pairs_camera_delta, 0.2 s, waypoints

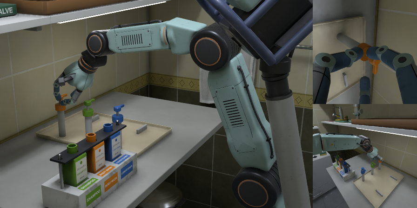R -291 -17 1392, -57 62 54, -34 -77 53, 35, tips 0 -12 147, 10 6 147, -46 26 147. Base. Camera 1428, 0 -95 -32

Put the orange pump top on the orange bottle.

position x=-15 y=+16 z=+14 rotation rx=+0.5 ry=-0.3 rz=-0.6 grip=+1 thumb thumb_x=+0 thumb_y=-1 thumb_z=+0 index index_x=+0 index_y=+0 index_z=+0 middle middle_x=+0 middle_y=+0 middle_z=+0 | base forward=+0 left=+0 turn_left=+0.0
